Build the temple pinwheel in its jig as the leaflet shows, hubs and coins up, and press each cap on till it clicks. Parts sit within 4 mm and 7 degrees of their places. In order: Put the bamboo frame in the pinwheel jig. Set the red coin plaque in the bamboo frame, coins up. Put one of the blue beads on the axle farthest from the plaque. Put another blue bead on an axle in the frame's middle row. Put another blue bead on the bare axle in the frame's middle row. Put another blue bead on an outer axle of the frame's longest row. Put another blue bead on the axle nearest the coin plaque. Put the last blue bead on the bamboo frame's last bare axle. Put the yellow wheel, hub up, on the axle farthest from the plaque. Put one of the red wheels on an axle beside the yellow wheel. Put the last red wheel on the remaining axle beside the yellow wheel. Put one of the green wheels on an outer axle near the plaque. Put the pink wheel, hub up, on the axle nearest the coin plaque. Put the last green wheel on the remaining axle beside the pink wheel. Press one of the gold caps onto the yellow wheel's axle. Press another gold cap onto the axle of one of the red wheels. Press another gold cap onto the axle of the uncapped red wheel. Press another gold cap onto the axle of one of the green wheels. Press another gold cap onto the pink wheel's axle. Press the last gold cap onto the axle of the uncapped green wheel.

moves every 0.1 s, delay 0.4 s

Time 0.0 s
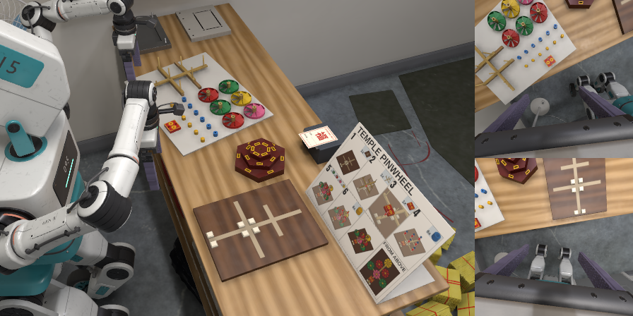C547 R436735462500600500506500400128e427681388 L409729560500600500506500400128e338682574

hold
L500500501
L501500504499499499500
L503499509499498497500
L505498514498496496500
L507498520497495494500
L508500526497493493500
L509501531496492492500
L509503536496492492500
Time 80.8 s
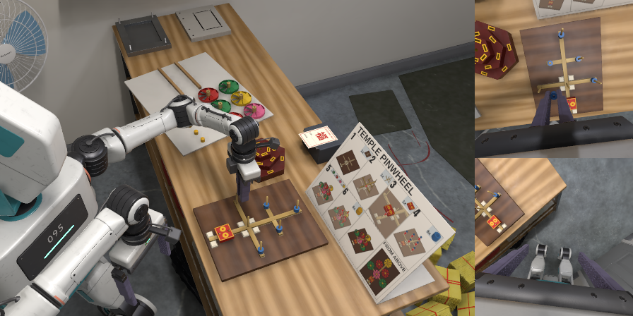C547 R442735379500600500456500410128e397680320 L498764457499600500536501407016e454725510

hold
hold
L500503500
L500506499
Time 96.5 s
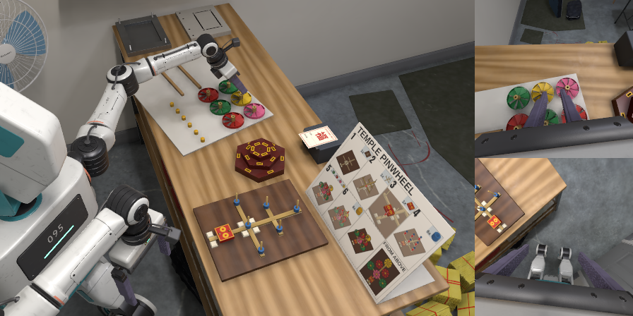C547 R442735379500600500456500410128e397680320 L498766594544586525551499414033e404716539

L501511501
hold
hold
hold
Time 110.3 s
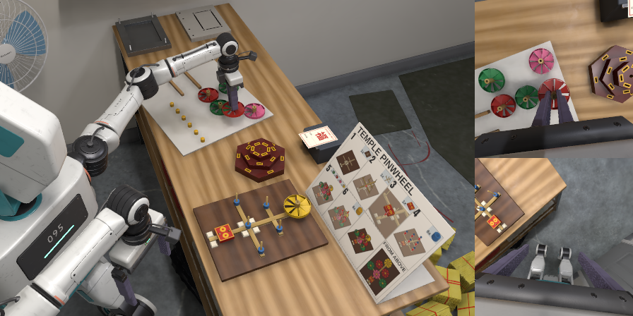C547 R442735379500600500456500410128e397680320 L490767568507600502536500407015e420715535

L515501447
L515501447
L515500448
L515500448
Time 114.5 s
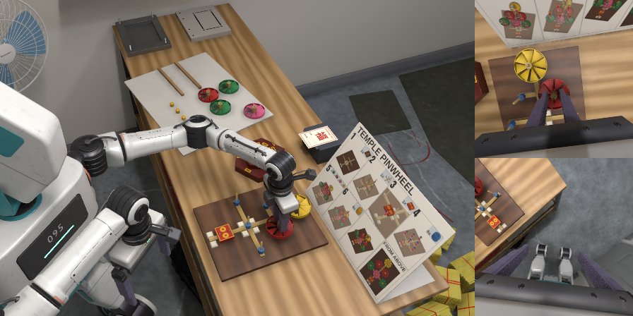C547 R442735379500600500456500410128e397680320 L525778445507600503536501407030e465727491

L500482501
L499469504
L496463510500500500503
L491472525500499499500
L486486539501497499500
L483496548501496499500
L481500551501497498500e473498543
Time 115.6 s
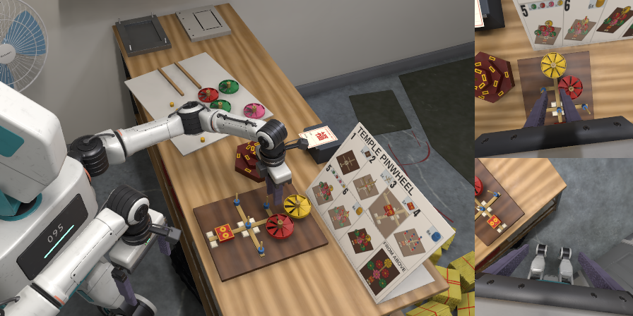C547 R442735379500600500456500410128e397680320 L519763461508600504539500408033e460722503

L481501552501496498500
L480501553502496498500
L481500553502497498500
L481500552501497499500
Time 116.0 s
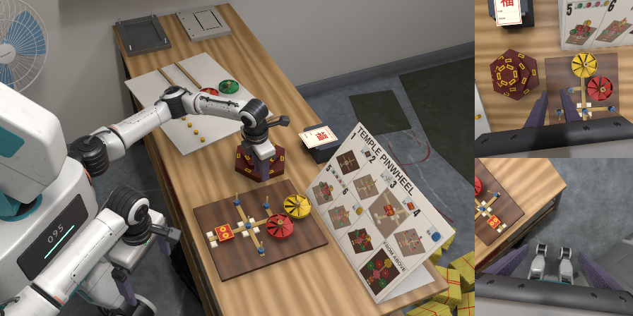C547 R442735379500600500456500410128e397680320 L511763484512599507543501410033e445721520

L481501552501497499500
L481501552502497498500
L481501552502497498500
L481501552502497498500e469498507
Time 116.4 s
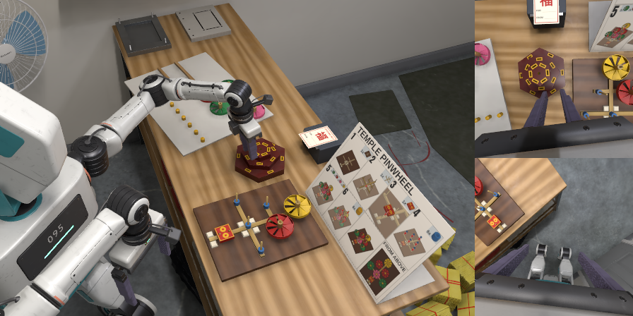C547 R442735379500600500456500410128e397680320 L503763507515598509548501412033e428719531

L481500553501496498500e470502506
Re501500499 L481500553501496498500e473500504
L481501552502497498500e475497502
L480501552503497498500e478499501
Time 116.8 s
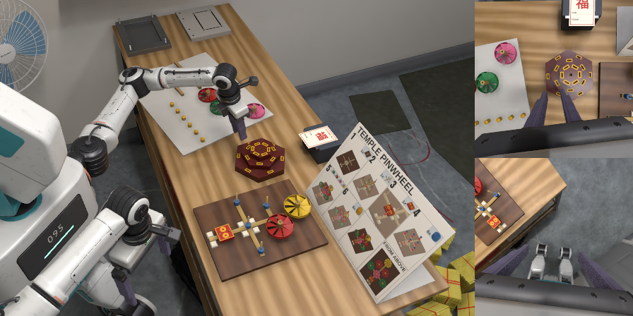C547 R442735379500600500456500410128e397680320 L495764530517598512552501414033e412716537

L481500552502497498500e483502501
L481500553502497498500
L481501553502496497500
L481501552502496498500
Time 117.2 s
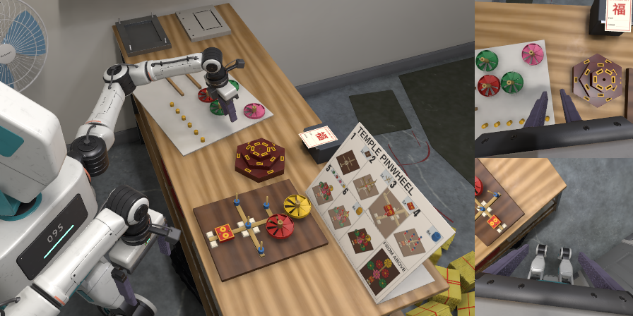C547 R442735379500600500456500410128e397681320 L486764553520597514556501417033e400716539

L481502552502496497500
L482504552503495497500
L483507548503496497500
L485512542502497498500
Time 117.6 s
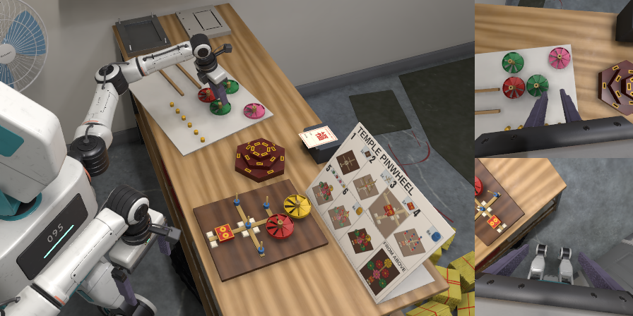C547 R442735379500600500456500410128e397680320 L478764576522596517560500420033e394716539

L488521536
L491527528
L495526517
L498520507
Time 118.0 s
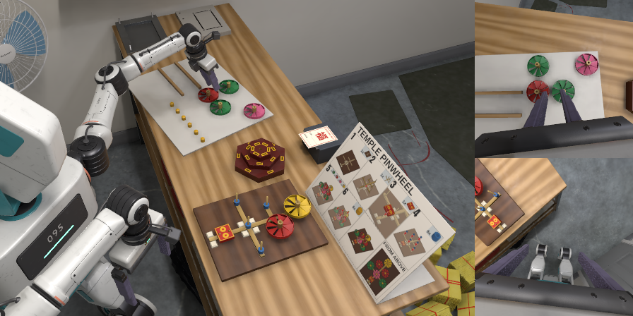C547 R442735379500600500456500410128e397680320 L470766598525594521565500424033e395717539

L500511502
hold
hold
hold
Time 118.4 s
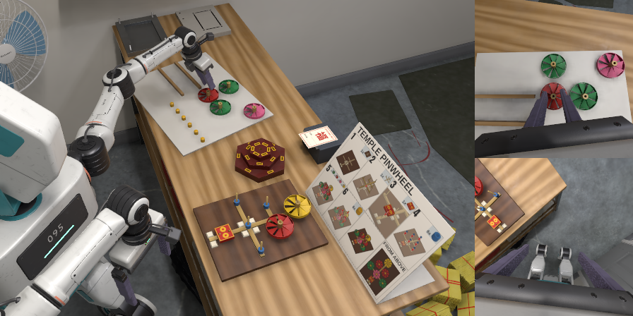C547 R442735379500600500456500410128e397680320 L466777611526594522566499425033e400720539

L500504499
L500509499
L501511500
L501509500
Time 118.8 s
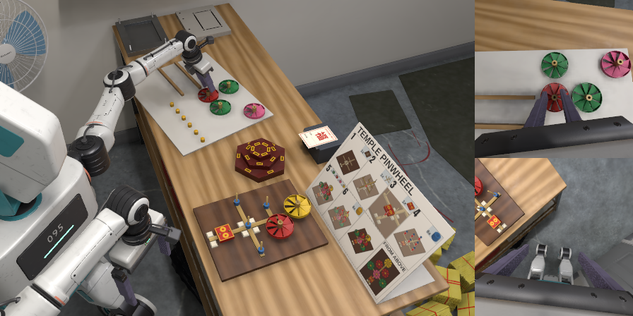C547 R442735379500600500456500410128e397680320 L466779611526594522566500425033e400721539

L500505500
hold
L500500500
L500500500500500500467
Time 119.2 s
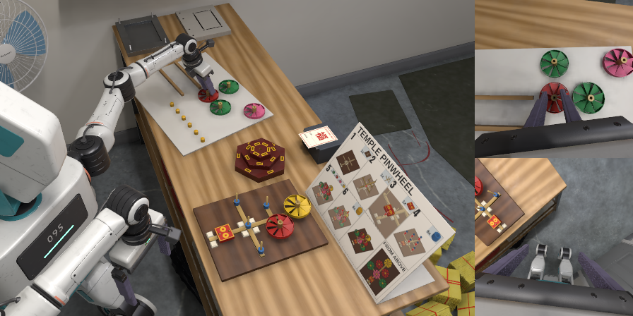C547 R442735379500600500456500410128e397680320 L466783611526594522566500425033e400722539

hold
hold
hold
hold
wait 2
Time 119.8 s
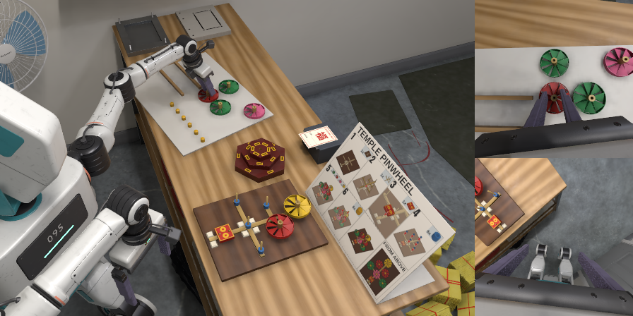C547 R442735379500600500456500410128e397680320 L466784611526594522566500425033e400723539

hold
L500492500
L501481499
L501466497
L503455493
L507455482
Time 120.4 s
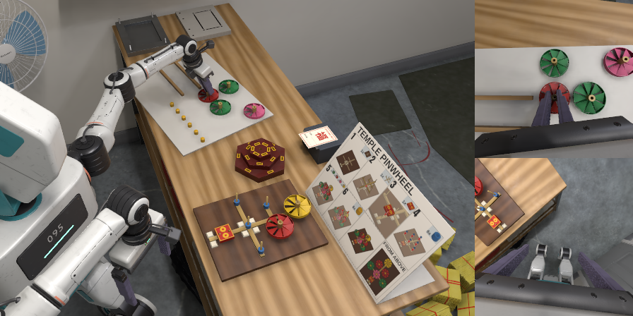C547 R442735379500600500456500410128e397680320 L466784611526594522566500425015e400723539

L511462469500501500500
L516476458500503500500
L519489450499505500500
L520497447499505500500
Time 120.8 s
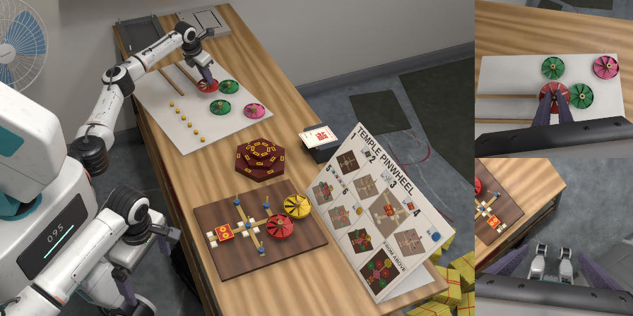C547 R442735379500600500456500410128e397680320 L467768609526594522566500425015e400718539

L519500446499504500500
L520501446499504500500
L520501446499504500500
L520501446499504500500
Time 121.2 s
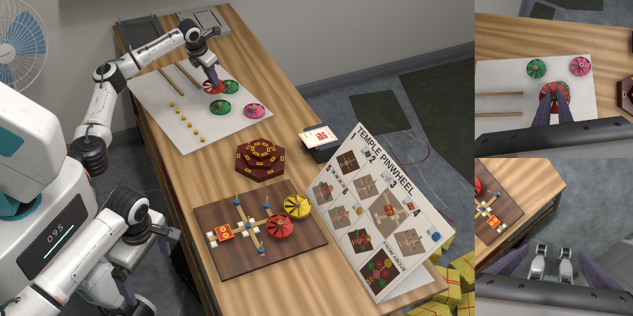C547 R442735379500600500456500410128e397680320 L474758590527594522562501422015e394715539

L520501446499504500500
L520500446499504500500
L520500446499504500500e518505500
L520500447499504500500
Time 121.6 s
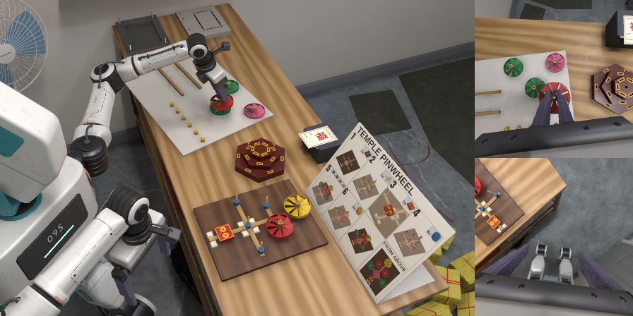C547 R442735379500600500456500410128e397680320 L482758566528594521558501418015e392715539

L520500448499504500500
L520501447499504500500
L520501447499504500500
L520500447500504500500
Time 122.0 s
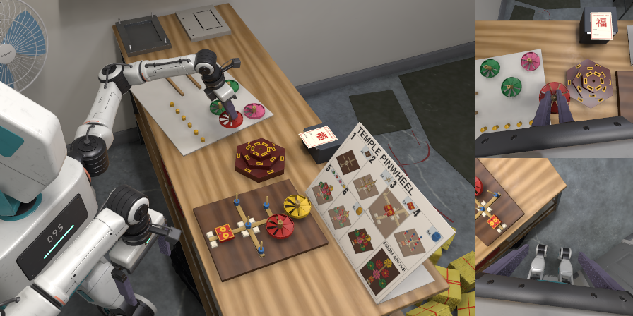C547 R442735379500600500456500410128e397680320 L491758543529594519553501415015e398715539

L520500447500504500500
L520500447499504500500
L519500447499504500500
L520500447500504500500
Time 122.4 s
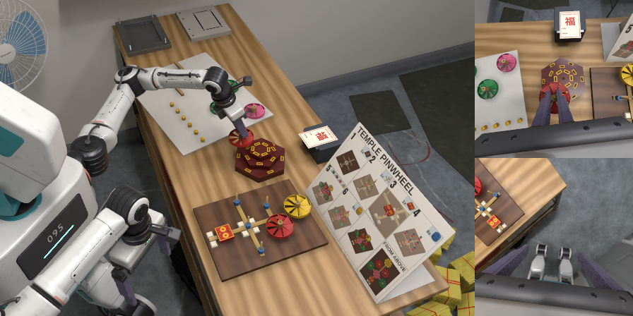C547 R442735379500600500456500410128e397680320 L499759520530594517548500412015e411716537

L520500448500504500500
L519501450500505499500
L517502454500505499500
L514506461
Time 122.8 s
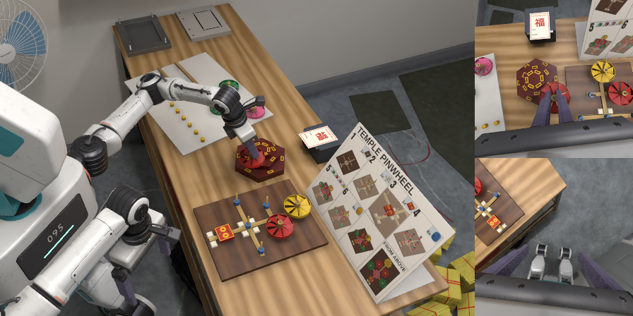C547 R442735379500600500456500410128e397680320 L507759496531594515543500410015e428718531

L511511470500502500500
L507516481
L504516490
L502510496
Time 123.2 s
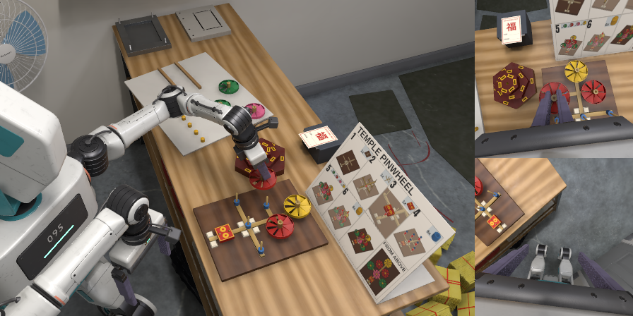C547 R442735379500600500456500410128e397680320 L515759475532594513537500407015e445722520

hold
hold
hold
hold
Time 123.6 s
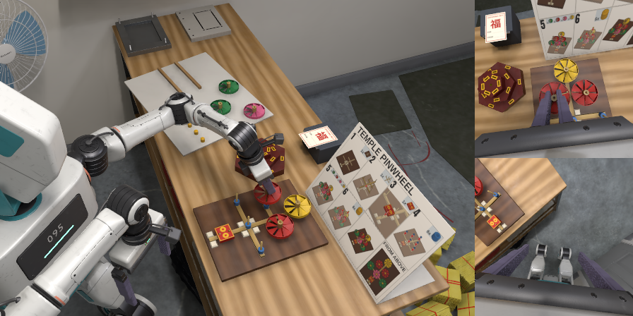C547 R442735379500600500456500410128e397680320 L518766468532594513536500407015e451724514

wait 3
L499502500
L499505500
L499508500
L500510500
L500515500
L500520500e497501503
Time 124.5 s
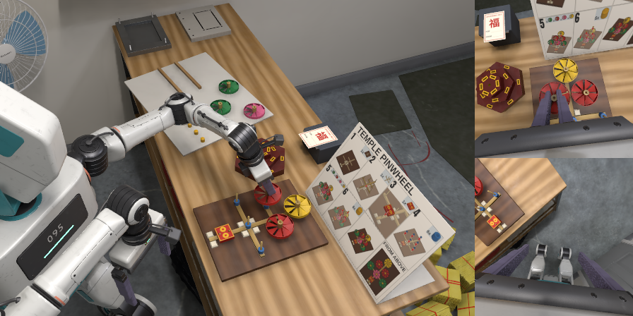C547 R442735379500600500456500410128e397680320 L518766468532594512536500407015e450724514

L500518500e497501503
L500513500500499500515e498501502
L500507500
L500503500
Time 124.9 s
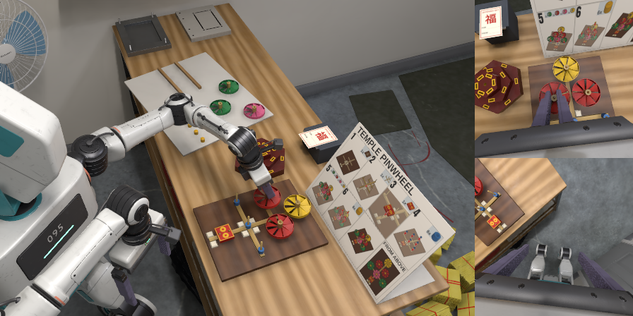C547 R442735379500600500456500410128e397680320 L518771468532594512536500407015e450725515

hold
hold
hold
hold
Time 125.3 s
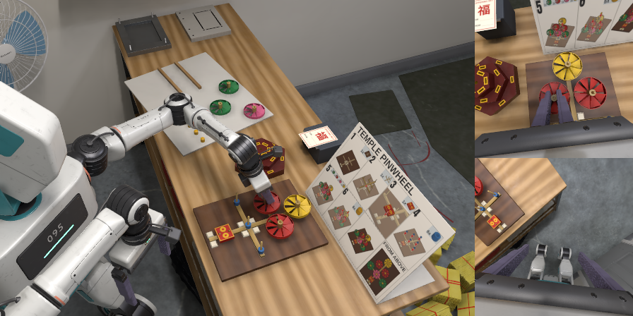C547 R442735379500600500456500410128e397680320 L518777468532594513536501407015e449726516

hold
L500491500
L499481500
L498470504
L496465512500500501503
L491474528499500501500
L486488542499500501500
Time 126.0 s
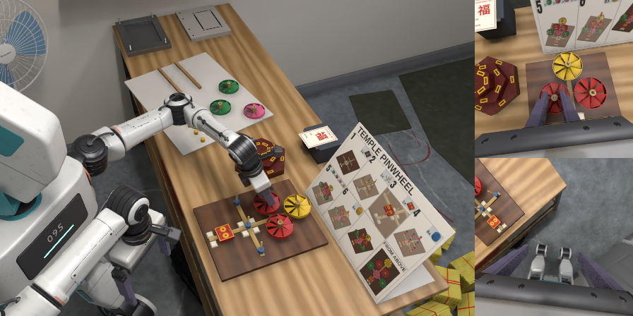C547 R442735379500600500456500410128e397680320 L518776468532594513536501407030e449726516

L483497551499500502500
L483500552
L483501553500500502500
L482502554500500502500e461492520
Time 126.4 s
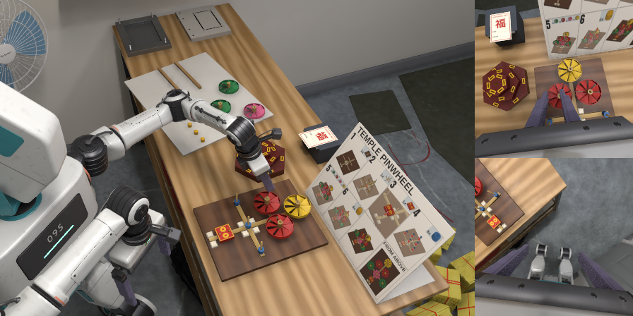C547 R442735379500600500456500410128e397680320 L516763474531594512536500407033e447723518

L482502554499500502500e463494516
L482501554499500502500
L482501553
L482502553500500502500
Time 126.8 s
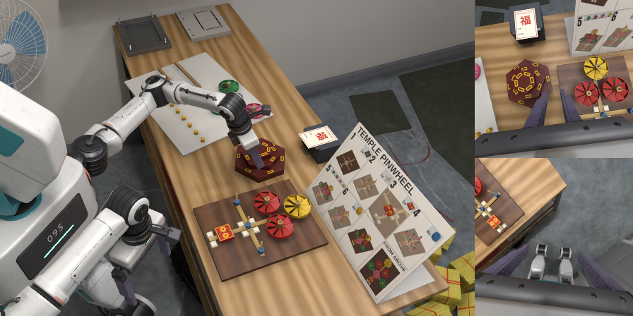C547 R442735379500600500456500410128e397680320 L508762496529595511536500407033e430718530

L483501554
L483501554500499502500
L482501553e482501503
L482502553500500502500
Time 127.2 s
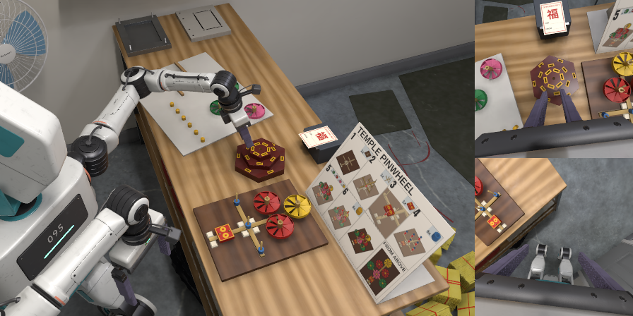C547 R442735379500600500456500410128e397681320 L501763520527596510536500407033e413715537

L482502553
L482502553500500502500
L483502553499500502500
L483504553
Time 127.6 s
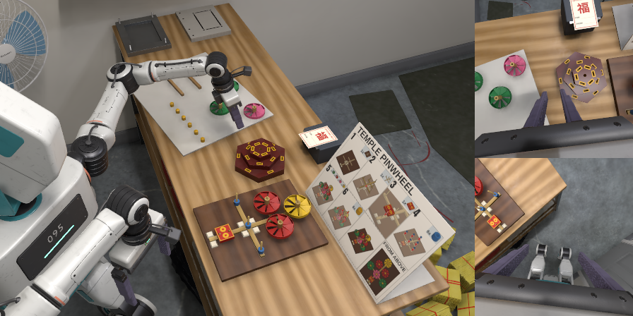C547 R442735379500600500456500410128e397680320 L493763544524597509536500407033e404714538

L484508549500499502500
L486514544
L489522536501500501500
L491528529
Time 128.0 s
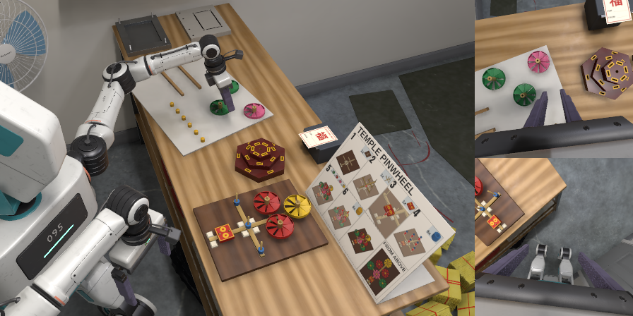C547 R442735379500600500456500410128e397680320 L486764567521597507536499407033e402714539

L496527518
L499521508
L500511502
hold
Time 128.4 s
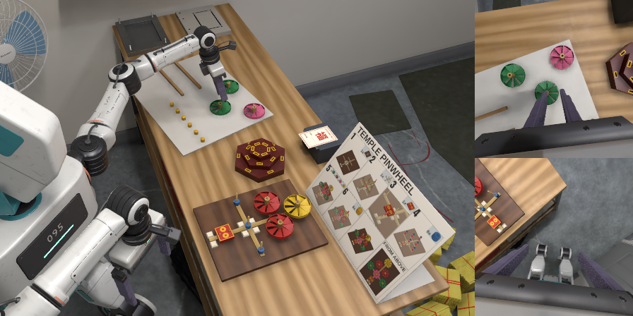C547 R442735379500600500456500410128e397680320 L479771586520598506536499407033e406715538

hold
hold
L500504500
L500509499
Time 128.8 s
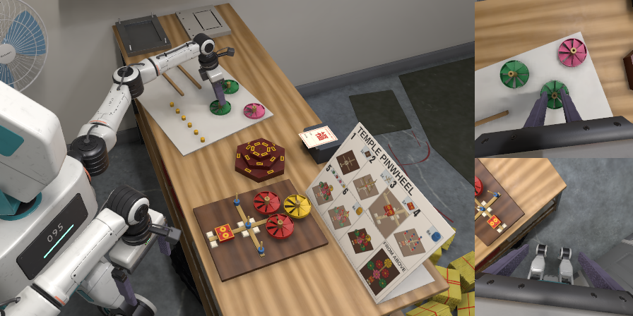C547 R442735379500600500456500410128e397680320 L478780591519598507536500407033e408717538

L500511499
L500509500
L500505500
hold
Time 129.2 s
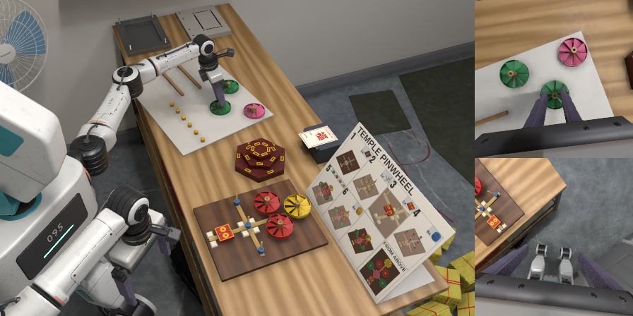C547 R442735379500600500456500410128e397680320 L478781591519598507536500407033e407717538

hold
L500500500500500500467
hold
hold
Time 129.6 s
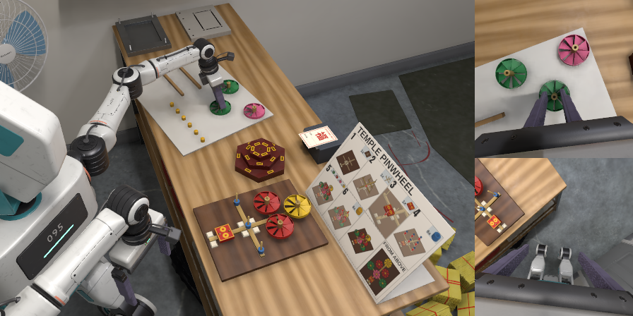C547 R442735379500600500456500410128e397680320 L478784591519598507536500407033e407718538

hold
hold
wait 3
L500492500
L500482500
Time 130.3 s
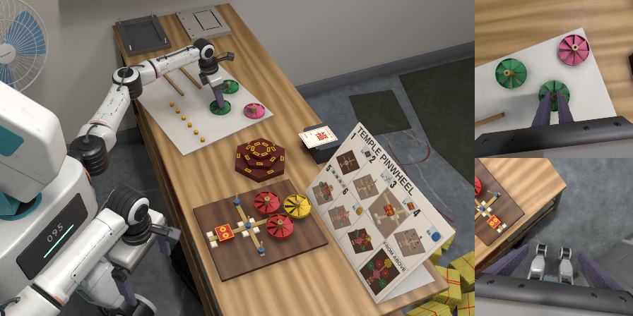C547 R442735379500600500456500410128e397680320 L478784591520598507536500407015e407718538

L500468498
L501458495
L503456484
L506461471
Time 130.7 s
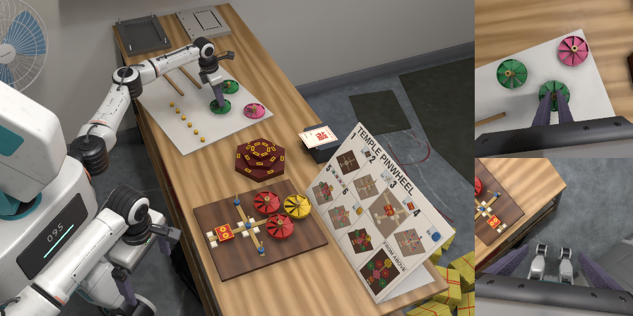C547 R442735379500600500456500410128e397680320 L478782591520598507536500407015e407718538

L509473459
L511487451
L511496448
L511499446
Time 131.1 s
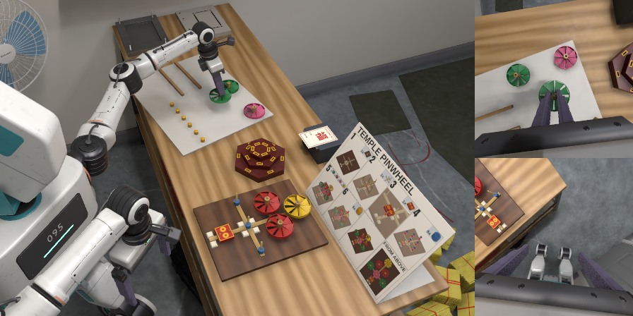C547 R442735379500600500456500410128e397680320 L479764586520598508536500407015e407714538

L511500446e499503500
L511501446e504505500
L511501446
L512500446
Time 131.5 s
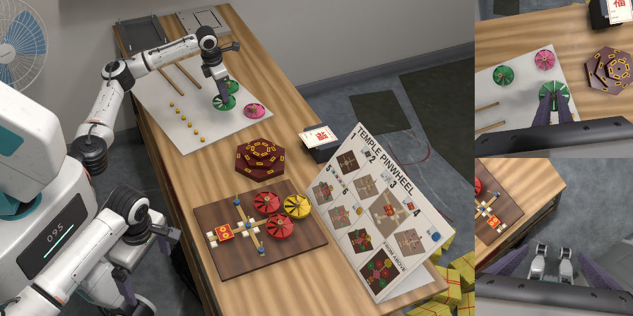C547 R442735379500600500456500410128e397680320 L483759565520598509536501407015e401712539

L512500446
L511501446
L511501447
L511500447
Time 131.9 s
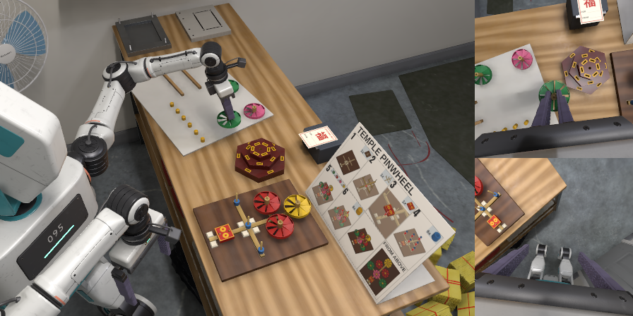C547 R442735379500600500456500410128e397680320 L488759542520598508536501407015e402713539

L511500447
L512500447
L512500447
L511500447
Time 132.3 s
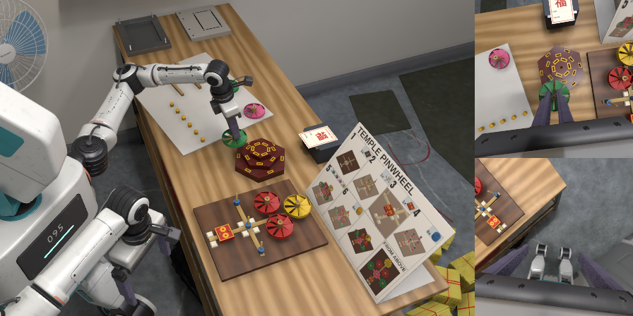C547 R442735379500600500456500410128e397680320 L493759519520598508536500407015e410714537

L511500448
L511500448
L511500447
L511500447500500500500e540507468
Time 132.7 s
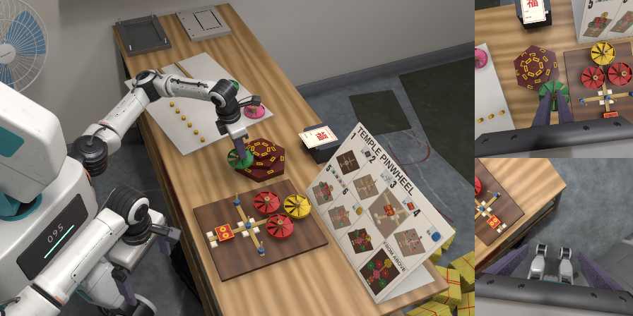C547 R442735379500600500456500410128e397680320 L497759495519598508536500407015e425717533

L511500447
L512500447e534501463
L511501447e529493465
Re500500500 L511500448e524485465
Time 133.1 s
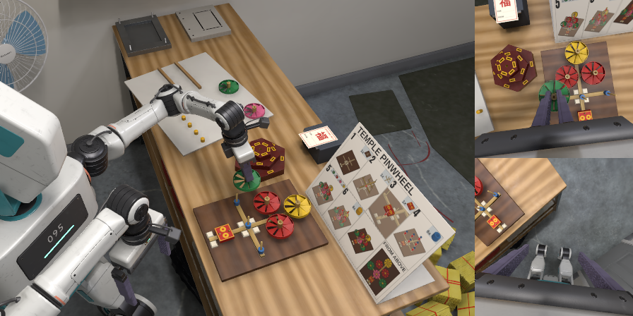C547 R442735379500600500456500410128e397680320 L502759472519598507536500407015e443722522

L510500451e520484466
L509502456e516485469
L508507463e512492474
L507512471e509500479
